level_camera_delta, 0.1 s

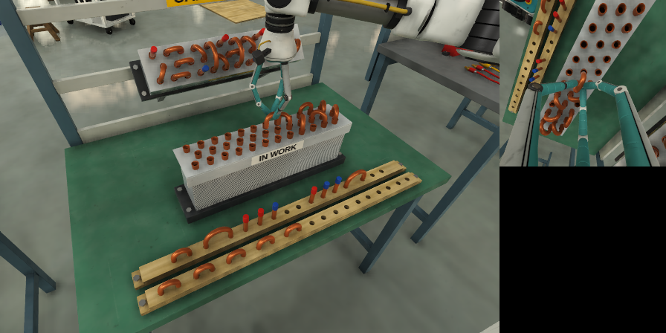R 66 411 618, 0 100 -1, -46 1 89, 9, tips 0 -18 200, 6 4 199, -6 4 199. Base. Camera 620, 2 70 71, 100 -2 0

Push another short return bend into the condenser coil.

R500503501501500500491t500503499i498498500m502498499 B500500500
